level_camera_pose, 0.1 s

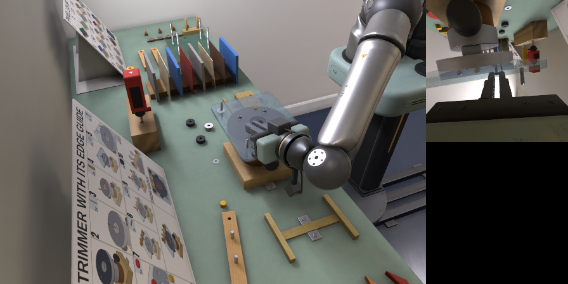R 68 477 592, -47 26 84, -88 -5 -48, 8. Base. Camera 641, -3 66 75, 100 5 0
R517619398453526584412495452008 B500500500

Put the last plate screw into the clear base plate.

R517620398453526584412495452000
